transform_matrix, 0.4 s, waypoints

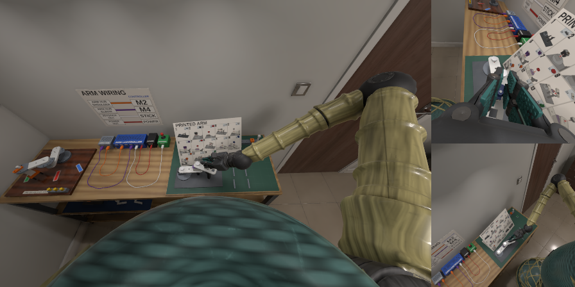R 515 83 199, 24 75 -62, 95 -32 -1, 11. Head 4 52. Camera 125 4 883, 61 4 -79, 7 -100 0
matrix: 0.204 0.948 0.245 0.515 0.581 -0.319 0.749 0.083 0.788 -0.010 -0.616 0.199; gripper: 0.011
head: 0.067 0.916

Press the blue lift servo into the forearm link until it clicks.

matrix: 0.204 0.948 0.245 0.515 0.588 -0.319 0.743 0.083 0.783 -0.007 -0.622 0.196; gripper: 0.000
head: 0.069 0.915
